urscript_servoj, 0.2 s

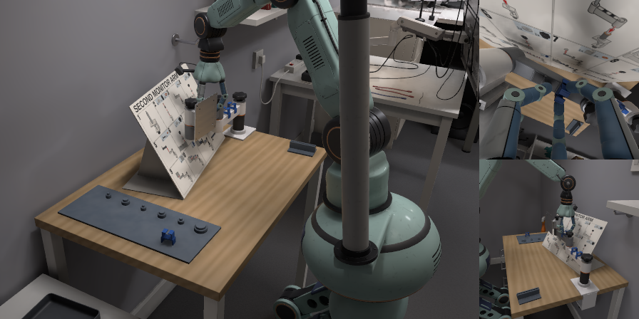R joints 22 20 94 7 59 65, 457 -171 967, -1 4 -100, 0 -100 -4, 27, tips 0 -22 147, 21 10 146, -18 10 146. Torso joints 225. Base. Camera -214 1012 1529, 37 -79 -48, -89 -45 5
servoj([0.3757, 0.3550, 1.6327, 0.1177, 1.0234, 1.1342])
rq_move(206)
set_thumb([0.000, -0.022, 0.147])
set_index([0.021, 0.010, 0.146])
set_middle([-0.018, 0.010, 0.146])
set_torso([0.225])
set_base([0.000, 0.000, 0.0000])

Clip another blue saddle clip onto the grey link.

servoj([0.3794, 0.3516, 1.6484, 0.1228, 1.0200, 1.1182])
rq_move(194)
set_thumb([0.000, -0.029, 0.147])
set_index([0.019, 0.014, 0.145])
set_middle([-0.020, 0.014, 0.146])
